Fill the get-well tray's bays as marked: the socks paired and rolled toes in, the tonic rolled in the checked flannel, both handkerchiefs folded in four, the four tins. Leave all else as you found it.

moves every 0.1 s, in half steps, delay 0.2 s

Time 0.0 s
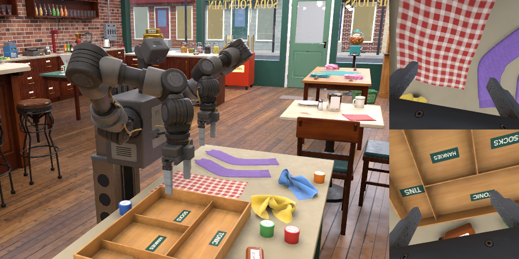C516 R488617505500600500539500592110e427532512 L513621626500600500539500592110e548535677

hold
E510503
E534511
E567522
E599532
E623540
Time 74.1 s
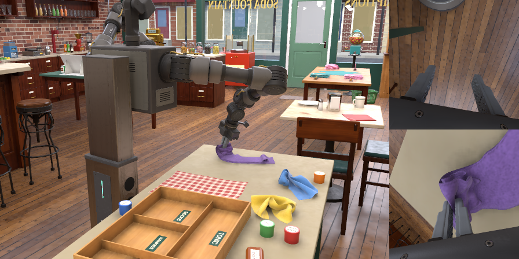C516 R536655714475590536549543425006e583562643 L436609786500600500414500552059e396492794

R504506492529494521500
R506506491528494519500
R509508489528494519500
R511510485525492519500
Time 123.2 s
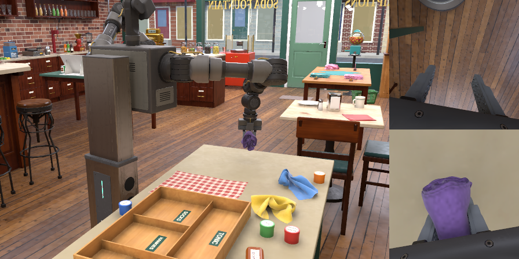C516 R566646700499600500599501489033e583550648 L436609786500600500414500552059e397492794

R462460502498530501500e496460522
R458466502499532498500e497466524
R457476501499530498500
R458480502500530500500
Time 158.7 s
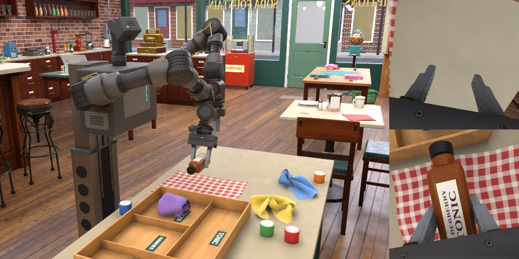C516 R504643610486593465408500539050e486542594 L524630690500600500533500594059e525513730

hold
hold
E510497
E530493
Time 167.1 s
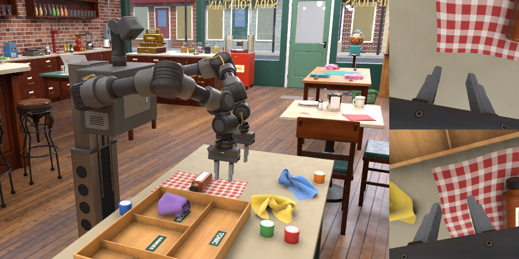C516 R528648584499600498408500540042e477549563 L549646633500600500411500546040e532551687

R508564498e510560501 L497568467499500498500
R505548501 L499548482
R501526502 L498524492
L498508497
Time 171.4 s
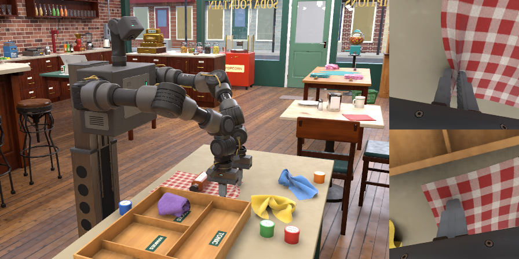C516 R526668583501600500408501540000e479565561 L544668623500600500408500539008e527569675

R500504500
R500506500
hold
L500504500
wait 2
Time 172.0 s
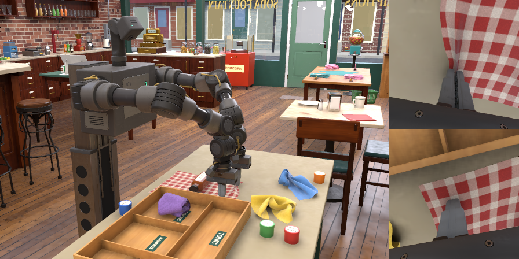C516 R526668583501600500408501540000e479566561 L544668623500600500408501539002e527569675

R503500498500500500510
R505496497500500500525
R511494496
R516494495500500500533
R519498493
R517504494
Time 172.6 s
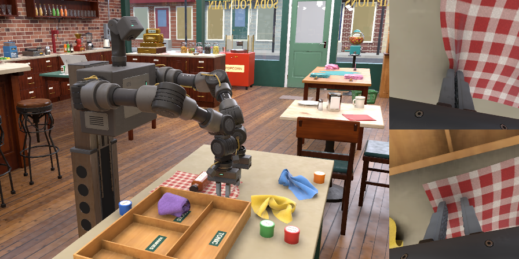C516 R527667583501600500408501540029e479565561 L544668623500600500408500539002e527569675

R511508496
R503510498
hold
hold
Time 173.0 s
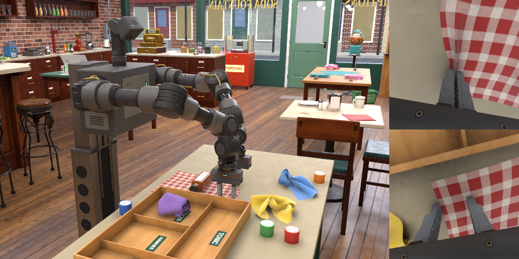C516 R530668582501600500408501540040e480566563 L544668623500600500408500539002e527569675

hold
R500504500
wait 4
R498504501500500500490
R495504503
R490504503500500500490
R490504503500500500490
R490504503500500500490
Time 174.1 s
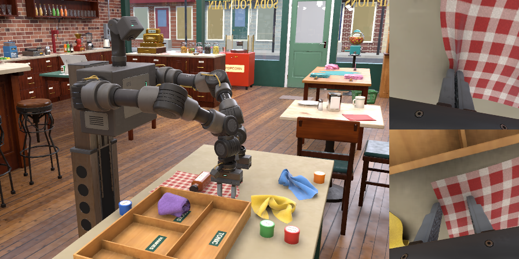C516 R530668582501600500408501540031e480566563 L544668623500600500408500539002e527569675

R490502503500500500490
R490502503500500500490
R490504503501500502491
R490504503501500502495
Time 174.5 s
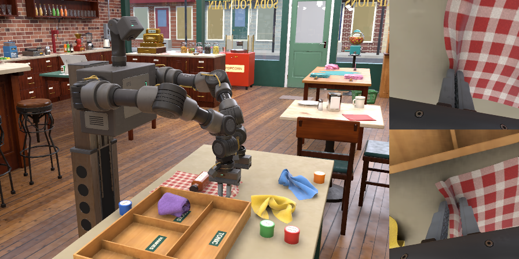C516 R528668583501600500408501540012e479566561 L544668623500600500408500539002e527569675

hold
R498504501500500500495
R500502500
hold
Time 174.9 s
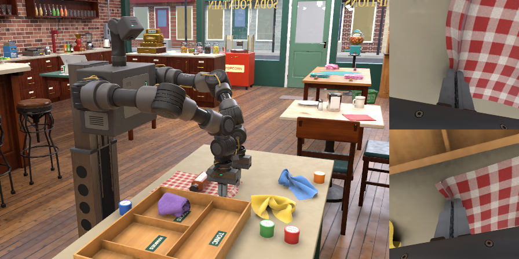C516 R526668583500600500408500540002e479566561 L544668623500600500408500539002e527569675

R500504500
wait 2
R498494501 L498494501
R496482500501498502500 L497482502499500503500
R492468502503498501500 L495468503498500504500
R489460504504498500500 L489460504497500502500
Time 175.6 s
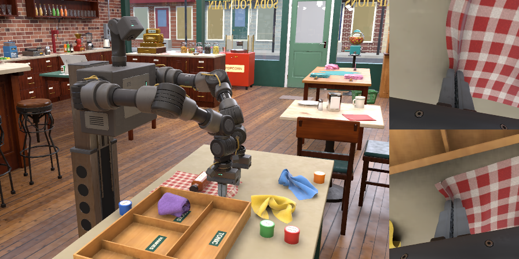C516 R526667583500600500408500539002e478565560 L544666623500600500408500539002e527568676

R485458507503500498500 L485458507496498500500
R484458508502500496500 L484460508496498500500
R479462508503500493500 L482462509495500499500
R477464509502500492500 L477464509493502497500
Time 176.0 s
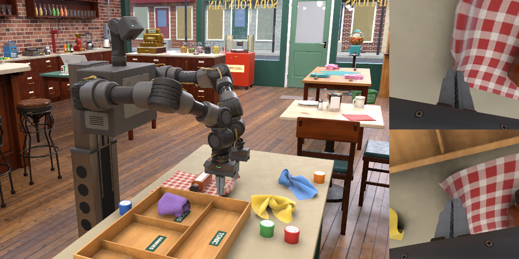C516 R524659584501600502408500539002e476561557 L541659624499600497408500539002e529563679

R474466511504500491500 L474466511491500493500
R472468512503500489500 L472468512489500493500
R471472513502498487500e471474471 L471472513489500493500
R469476514501498486500 L468474512490500492500
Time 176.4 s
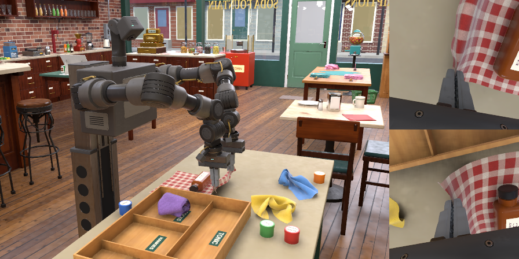C516 R519652586508600504408506539002e471555551 L537652626503600492408506539002e532557686

R468478512500500484500 L466478513491500489500
R466480513500500484500 L466480513490502487500
R464482514498498485500 L467482515490502487500
R464488514497498483500 L465488516489500486500
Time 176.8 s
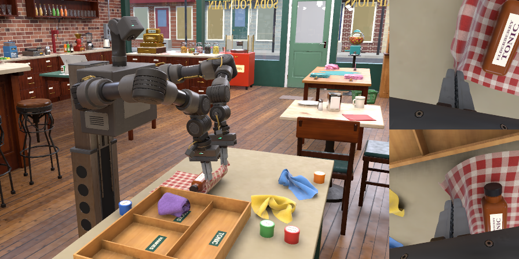C516 R513647589519598504409516538002e465551545 L530647628510598484409515538002e535553693

R465494516495498480500 L464492514488500484500
R464498514497500479500 L463496515488502484500
R463500515496500477500 L464500514489502481500
R462504514494498478500 L464504514489502478500
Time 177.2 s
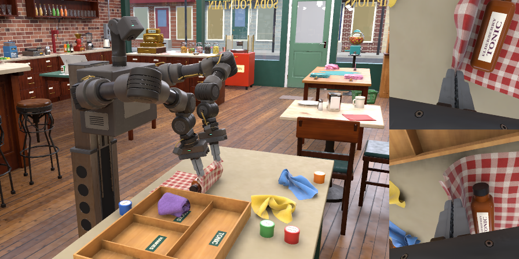C516 R505645592531595502412529537002e461550542 L523644632520595476411528537002e535550695

R464506514493498476500 L464506514489502478500
R466510513493498476500 L464510514488502479500
R469516514494498478500 L469516514488500479500
R472524512494498478500 L472524512490500480500
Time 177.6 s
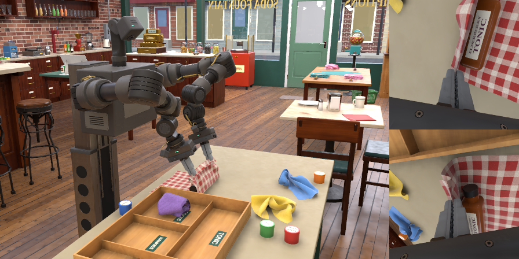C516 R497646595549587498418546534002e464553544 L515645635535588467418545535002e532550687

R474530511493500481500e567518581 L474530511491502482500e449518414
R477532509494500483500e582500621 L477532509492502484500e439514410
R485526507496500489500e576488634 L484526508496500489500e444510422
R493518504496500493500e557488618 L491518505498500492500e454506443
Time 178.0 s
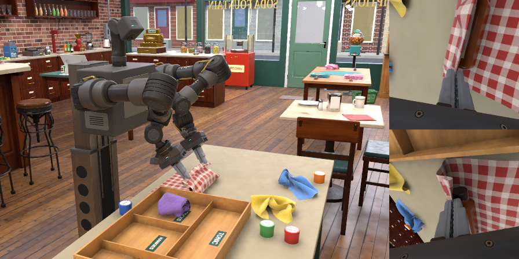C516 R492651598559581496424557532002e472557553 L510650637544581461424557532002e525553676

R498508501e531492575 L495510503e472502468
R499504498499500498500 L498504501499500498500
hold
hold
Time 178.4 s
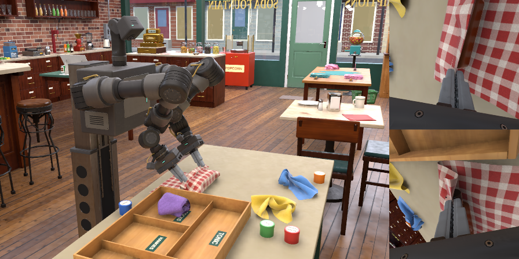C516 R491654599563578494427561530002e484555574 L508654638548578459427561531002e516554664

hold
hold
hold
R498490497500502507510e491460496 L499490505504502507508
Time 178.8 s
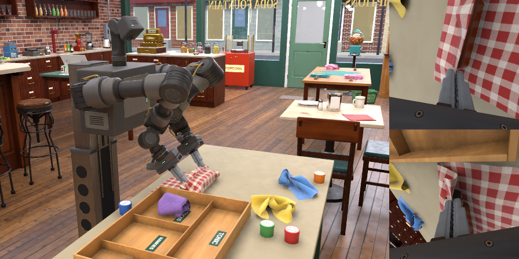C516 R490654598563577494427562530002e484555575 L508654638548578459427561531002e516554663

R496478500501504513528e477416493 L498478513510504513525
R495464508502504520500e465390488 L497462523515508517500
R493458516504502526526e456402473 L498454532518512522522
R494460517504502530500e453428456 L501452537520514525500
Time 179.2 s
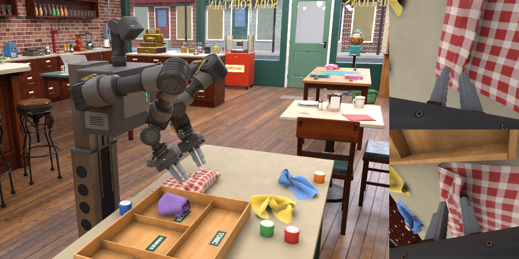C516 R490650598557582493424556533030e481541575 L508650640541583463424554537027e522548673

R499466517504504530515e458454453 L506456541523514526500
R504480519504504530500e469478456 L512464547523516523500
R506494522504502530509e483500468 L518470552522518522500
R512500528504502530500e495514475 L523474558521518520500
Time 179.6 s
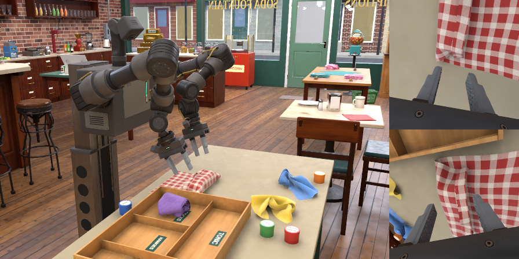C516 R490644602539592494415538536059e473531567 L509641649523593473421534551039e532539696

R519502528505502527506e503520489 L530478561520518518500
R525502529504502526500e509516504 L533482559519518516500
R529504529502502522504 L537484557519518512500
R533504532502502520500 L539488558517518509500
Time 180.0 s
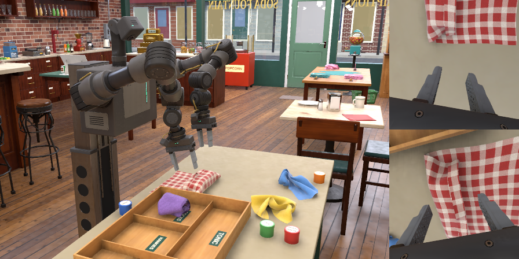C516 R493644607519598497409519538074e473534565 L515636661508599485426516565039e536536715

R535502531503500517500 L540492560514518508500
R535502531503500517500 L542494559513516506500
R535504531502500515500 L542494554512516504500
R529504525502500511500 L535496542509514504500
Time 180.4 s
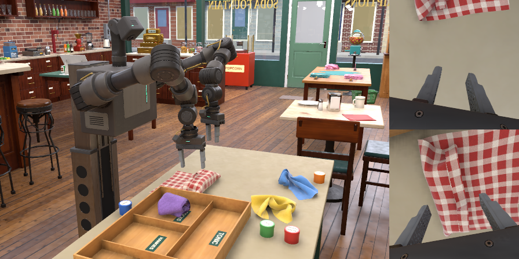C516 R499644613508600498408508538078e476536569 L522634671502600494433506574039e537535725

R522502517501500506500 L525500529508510502500
R511502507 L512500516
hold
R499500498500500500500
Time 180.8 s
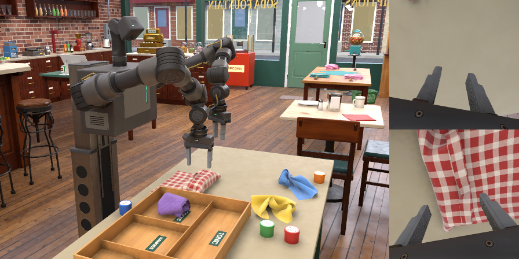C516 R505645618500600500408500539078e480538575 L529634679499600500440499580039e537535732

hold
hold
R500496500 L500496500e498488501
R500484500e499482503 L500484500e497480499
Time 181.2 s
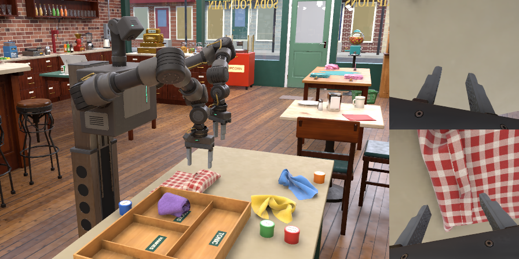C516 R505645617500600500408500539078e480538575 L529634679499600501440499580039e537535732

R498468501e499466503 L500468500e498468501
R498454501e498454501 L499454498e499458503
R500446500e497448499 L500446500e498450504
R500452500e499454498 L500452500e498454501
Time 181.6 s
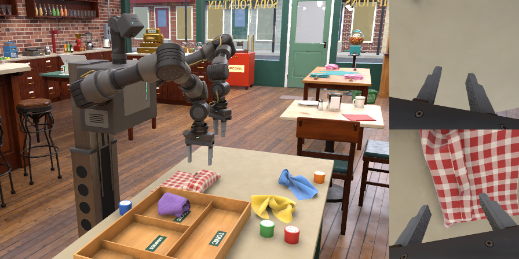C516 R505641617500600500408500539078e480535575 L529629679499600501440499580039e536531732

R500456500e500458500 L500458500e500456500
R500460500e500458500 L500460500e500458500
R500460500e500460500 L500460500e500460500
R500460500e500460500 L500460500e500460500
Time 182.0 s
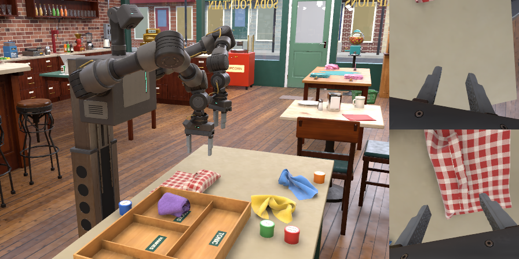C516 R505631618500600500408500539078e479525575 L529619679499600500439499580039e536521733

R500462500e500462500 L498460501e500462500
R499464498e500462500 L499462498e500462500
R500474500e504470500 L499474498e503470498
R500488500e504484500 Le505484497
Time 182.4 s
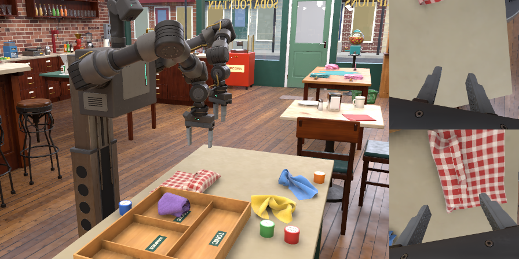C516 R505622617500600500408500539078e479515575 L529610679500600500440499580039e536511733

hold
hold
hold
hold
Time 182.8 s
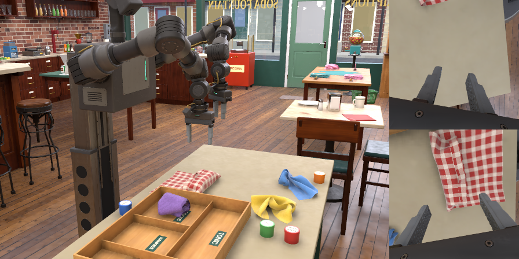C516 R505620617500600500408500539078e480513575 L529609679499600500439499580039e536509732

R501512502
R504528502500500500497 L500498500
R507546503
R509556504
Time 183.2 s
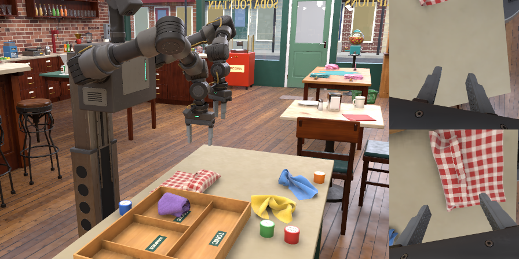C516 R505623618500600500408500539075e481515576 L528609679500600500440499580039e536509732

R508562505
R505560504502500499496
R504562502e514548512
R504562502e512550509
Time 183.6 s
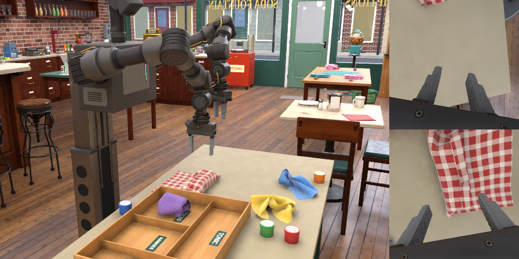C516 R507635619500600500408500539071e484526577 L529609679499600500439499580039e536509732

R504562502e509564499
R501562502e506568494
R500562500e503568493
R500560500500500500497e500574493
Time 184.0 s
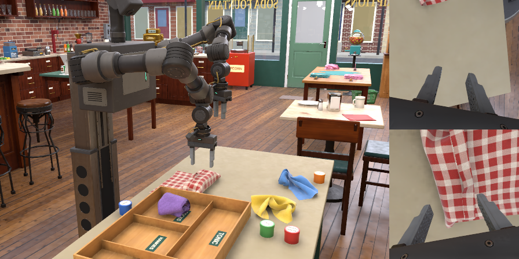C516 R508648619500600500408500539071e486538578 L529609679499600500440499580039e536509732

R500548500e498564492
R498534501e497546495
R500516500
hold
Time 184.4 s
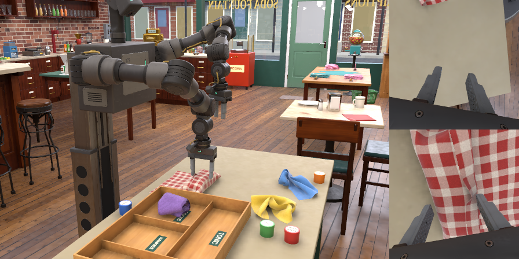C516 R508658619500600500408499539068e486548577 L529609679500600500440499580039e536509732

hold
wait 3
R500500500500500500468
hold
hold
